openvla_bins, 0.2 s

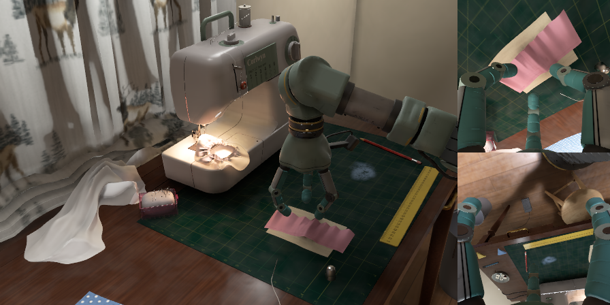R 571 -59 829, 3 87 49, -99 11 -12, 142, tips 0 -82 147, 71 41 147, -71 41 147. L 141 99 922, 5 90 43, 71 28 -65, 51, tips 0 33 147, 29 -17 146, -29 -17 147. Camera 1348, -3 -87 -49

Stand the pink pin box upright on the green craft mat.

128 128 128 128 128 128 255 128 128 128 128 128 128 128 128 128 111 120 125 118 152 141 92 128 128 128 128 128 128 128 128 128
